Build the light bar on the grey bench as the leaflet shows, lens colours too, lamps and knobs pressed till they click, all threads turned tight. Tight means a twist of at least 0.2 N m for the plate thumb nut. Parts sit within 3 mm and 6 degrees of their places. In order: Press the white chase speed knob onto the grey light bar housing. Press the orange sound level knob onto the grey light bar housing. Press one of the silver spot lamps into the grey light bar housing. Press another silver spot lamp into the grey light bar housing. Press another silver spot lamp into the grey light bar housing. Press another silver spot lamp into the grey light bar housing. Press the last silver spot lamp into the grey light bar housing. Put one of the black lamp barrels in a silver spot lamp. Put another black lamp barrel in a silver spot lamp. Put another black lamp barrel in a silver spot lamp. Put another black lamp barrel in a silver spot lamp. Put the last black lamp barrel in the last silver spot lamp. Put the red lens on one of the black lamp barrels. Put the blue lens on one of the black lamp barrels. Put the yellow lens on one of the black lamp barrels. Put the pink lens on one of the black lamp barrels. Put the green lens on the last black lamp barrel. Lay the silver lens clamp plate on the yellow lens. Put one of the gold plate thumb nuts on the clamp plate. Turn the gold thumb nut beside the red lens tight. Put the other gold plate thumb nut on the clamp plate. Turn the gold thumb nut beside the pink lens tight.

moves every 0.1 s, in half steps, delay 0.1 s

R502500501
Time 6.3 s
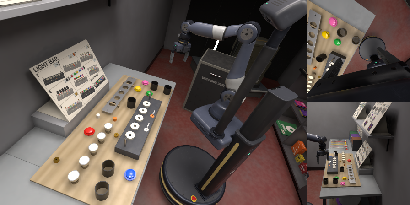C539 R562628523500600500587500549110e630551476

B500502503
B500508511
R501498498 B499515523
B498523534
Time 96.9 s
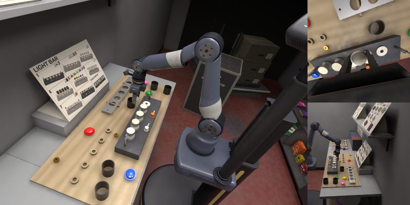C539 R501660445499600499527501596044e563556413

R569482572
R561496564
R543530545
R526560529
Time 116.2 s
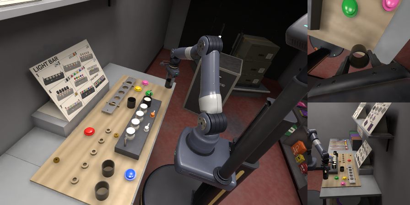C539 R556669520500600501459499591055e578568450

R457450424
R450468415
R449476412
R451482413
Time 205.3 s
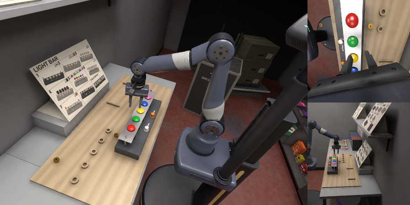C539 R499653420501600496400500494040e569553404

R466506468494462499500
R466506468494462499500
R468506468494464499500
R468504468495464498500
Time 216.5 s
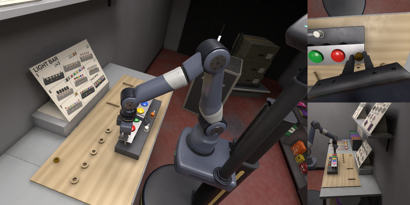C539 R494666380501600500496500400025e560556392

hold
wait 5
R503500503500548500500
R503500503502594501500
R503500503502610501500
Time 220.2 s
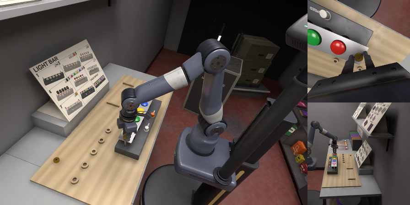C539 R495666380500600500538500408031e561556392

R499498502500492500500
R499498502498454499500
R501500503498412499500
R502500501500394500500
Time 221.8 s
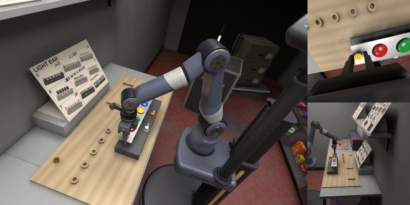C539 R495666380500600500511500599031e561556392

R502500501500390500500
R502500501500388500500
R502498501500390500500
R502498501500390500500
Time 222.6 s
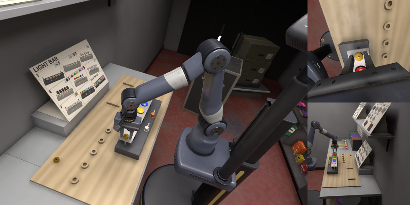C539 R495666380500600500400500502031e561556392

R502498501500392500500
R502498501500390500500
R502498501500390500500
R501500503500390500500
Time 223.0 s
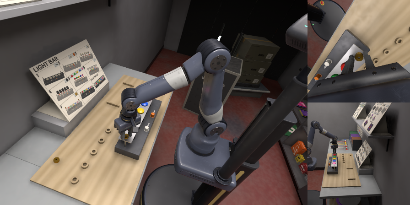C539 R495666380499600500432500427031e561556392

R501500503498396499500
R502500501500436500500
R502498501500478500500
hold
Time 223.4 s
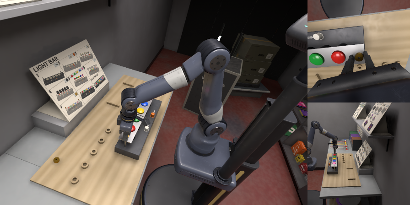C539 R495666380500600500494500400031e561556392

R501498503500500500469
hold
hold
R501500503
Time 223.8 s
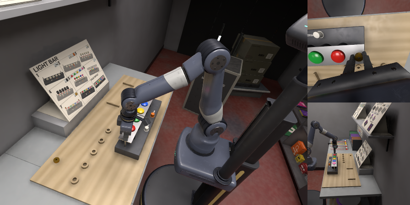C539 R495666380500600500495500400024e561556392

hold
hold
R501500503500548500500
R501500503500594500500
R501500503500610500500
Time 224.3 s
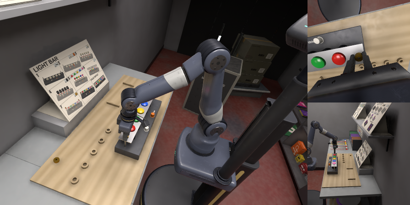C539 R495666380500600500472500404024e561556392

R501500503502610501500
R501500503502612501500
R500500504500612500500
R502500505500612500500
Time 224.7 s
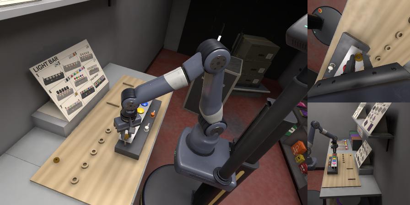C539 R495666380500600500410500457024e561556392

R502500505502610501500
R503500503502612501500
R503500503500612500500
R503500503500612500500
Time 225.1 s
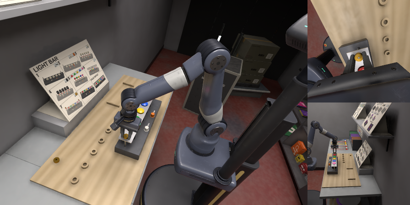C539 R494666380499600500407499537024e561556392

R505500504500612500500
R505500504500612500500
R505500504501610498500
R505500504501612498500
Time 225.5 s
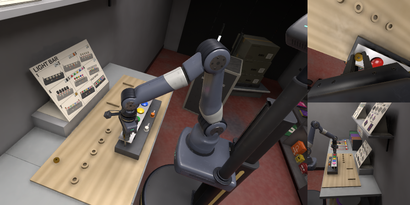C539 R494666380499600500466500594024e561556392

R505500502501612498500
R505500502502612501500
R505500502502612501500
R505500502500610500500
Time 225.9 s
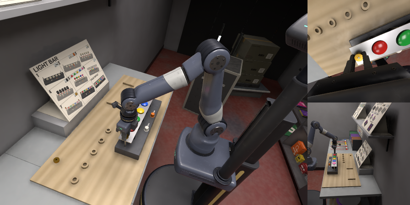C539 R494666380499600500547500588024e561556392

R504500502501610498500
R504500502501610498500
R504500502500610500500
R504500502500612500500
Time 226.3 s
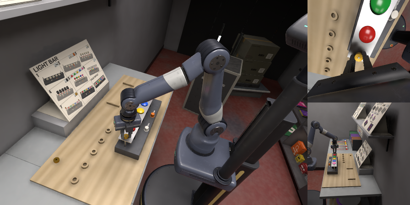C539 R494666380500600500597500524024e560556392

R504500502500610500500
R504500502500610500500
R502500501500610500500
R502500501502610501500
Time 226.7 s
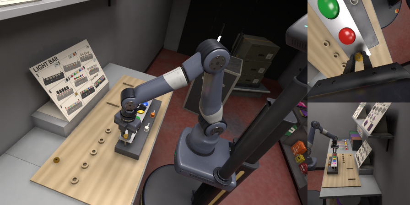C539 R495666380500600500583499444024e560556392

R502500501502602501510
R502500501500564500507
hold
hold
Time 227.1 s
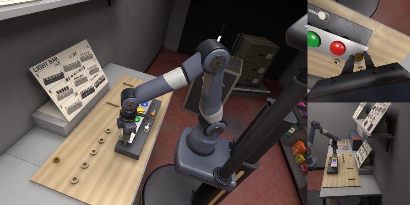C539 R495666380501600499536499407031e560556392

R501500503502492501500
R502500501500454500500
R502498501500412500500
R501498503500392500500
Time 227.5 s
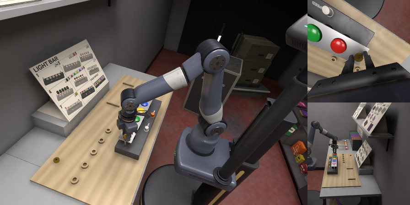C539 R495666380501600500558500418031e560556392

R502498501498390499500
R502498501498388499500
R501498503500390500500
R501500503500388500500
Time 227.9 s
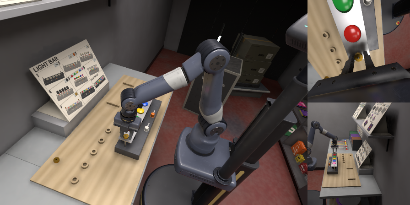C539 R495666380500600500599500488031e560556392

R502500501498388499500
R502498501498390499500
R501498503500390500500
R501498503500388500500
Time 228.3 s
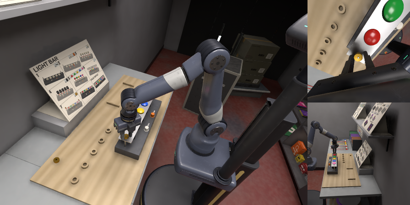C539 R495666380500600500576500565031e560556392

R502498501498388499500
R502498501498390499500
R500500500500390500500
R500500500500388500500
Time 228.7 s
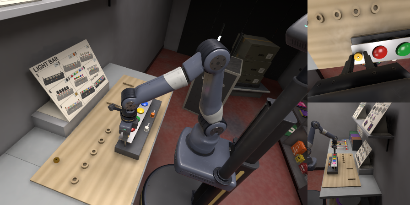C539 R495666380500600500502500600031e561556392

R502498501500390500500
R501498503500390500500
R501498503500388500500
R502500501500392500500
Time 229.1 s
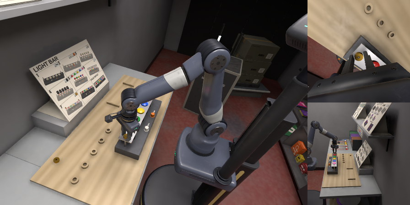C539 R494666380500600500427500568031e561556392

R502500501500390500500
R502498501500390500500
R501498503500388500500
R502498501500388500500
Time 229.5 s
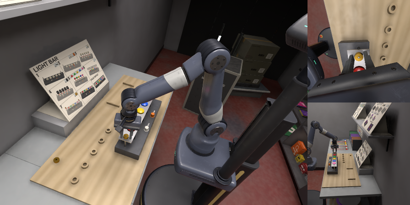C539 R495666380499600500400499492031e561556392

R502500501501390498500
R502498501499388497500
R501498503498388499500
R501500503499390502500
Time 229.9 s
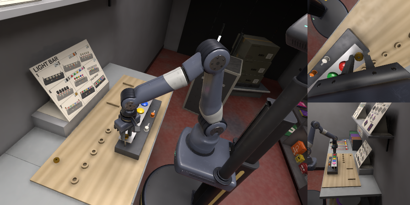C539 R495666380500600500440500420031e560556392

R502500501500398500500
R502498501500436500500
R502498501500478500500
hold
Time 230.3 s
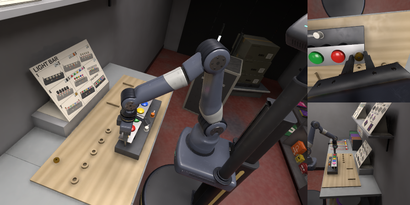C539 R495666380500600500495500400031e560556392

R502500501500500500469
hold
hold
R501498503
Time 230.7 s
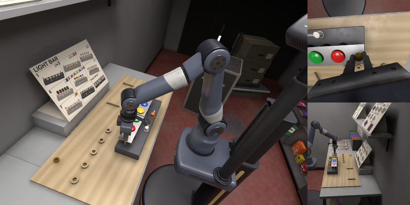C539 R495666380500600500495500400024e560556392

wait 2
R501498503500546500500
R501498503500594500500
R501498503499610502500
R501498503499612502500
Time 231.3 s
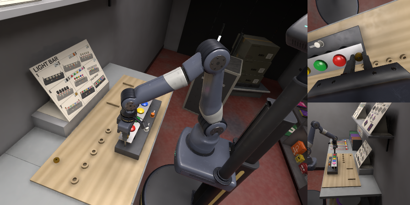C539 R495666380500600500462500407024e560556392

R501498503500610500500
R501498503500610500500
R503498503502612501500
R503498503502612501500
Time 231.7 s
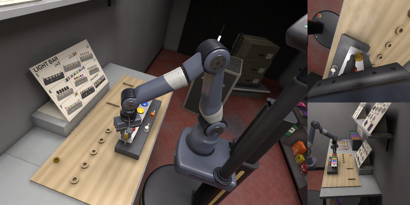C539 R494666380500600500406500465024e560556392

R503498503500610500500
R503498503500612500500
R503498503500610500500
R505498504502612501500
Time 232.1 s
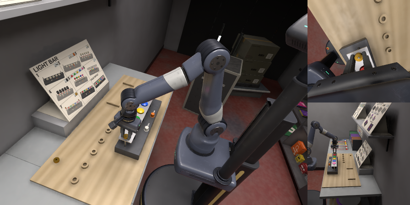C539 R494666380500600500412500547024e560556392

R505498504502612501500
R505500504500610500500
R505500504500610500500
R505500502500612500500
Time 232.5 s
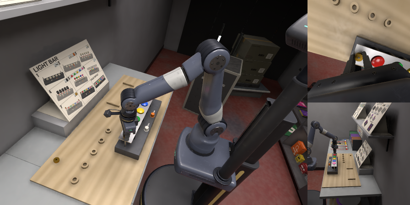C539 R494666380500600500475500597024e560556392

R505500502500610500500
R505500502500612500500
R505500502500614500500
R504500502501614498500
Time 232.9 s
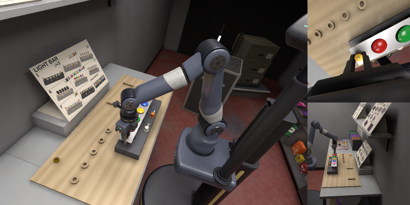C539 R494666380500600500555500584024e560556392

R504500502501612498500
R504500502500610500500
R504500502502610501500
R504500502502612501500
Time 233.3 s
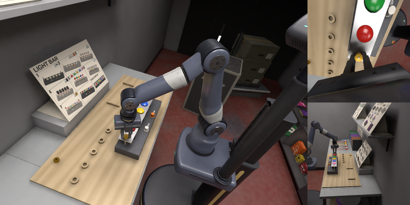C539 R494666380500600500599500515024e560556392

R504500502500612500500
R502500501500610500500
R502500501500612500500
R502500501500602500510
